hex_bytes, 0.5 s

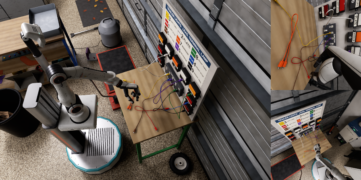R -82 1400 780, 28 74 -61, 83 13 54, 8, tips 21 45 177, 22 88 178, 9 61 105, -14 57 94, -30 56 84. Base. Camera 1564, -5 85 53, 100 5 0

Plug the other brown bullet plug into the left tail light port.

6C5664AB7B1C76CB74EFD800800800800800800800800800800800800800800800800800800
